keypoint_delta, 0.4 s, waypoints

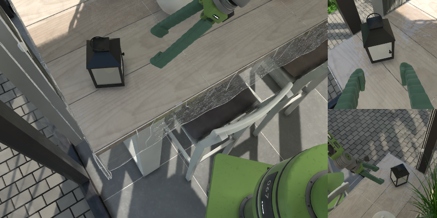R 9 633 462, -62 79 0, 0 0 100, 80. Camera 794, 3 92 39, 100 -4 0

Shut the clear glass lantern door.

done
